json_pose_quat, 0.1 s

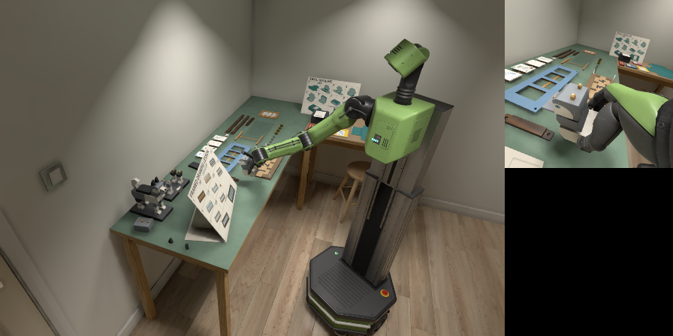R 361 -559 101, 15 -33 -93, -86 -50 4, 50, tips 14 13 124, 23 78 126, 6 78 125, -10 43 56. Base. Camera 1212 553 1072, -50 -65 -57, -80 60 2
{"arm": {"position": [0.361, -0.559, 0.101], "rotation": [0.108, 0.854, -0.486, 0.152], "gripper": 0.050, "thumb": [0.014, 0.013, 0.124], "index": [0.023, 0.078, 0.126], "middle": [0.006, 0.078, 0.125], "ring": [-0.010, 0.043, 0.056]}, "base": [0.000, 0.000, 0.000]}

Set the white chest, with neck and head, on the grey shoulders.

{"arm": {"position": [0.360, -0.558, 0.131], "rotation": [0.107, 0.854, -0.486, 0.153], "gripper": 0.036, "thumb": [0.016, 0.037, 0.120], "index": [0.023, 0.066, 0.124], "middle": [0.005, 0.066, 0.122]}}
